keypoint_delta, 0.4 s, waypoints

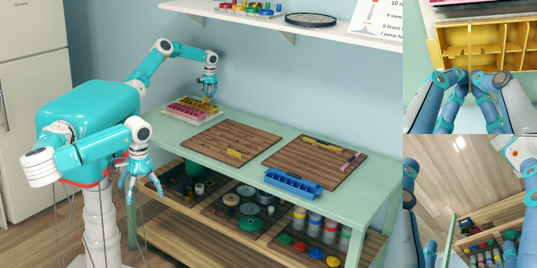R -178 800 1211, 0 100 0, 36 0 93, 126, tips 0 -73 123, 72 0 123, 0 72 123, -72 0 123. L 60 900 2302, 0 100 0, -100 0 -5, 0, tips 0 7 122, 7 0 122, 0 -7 122, -7 0 122. Base. Camera 1006, 1 44 90, 100 -2 0

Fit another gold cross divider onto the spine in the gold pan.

R500500500501500500501500500m500500500r500500500 L491516518503500502494500504t500480486i473500478m500529476r527500478 B500500500
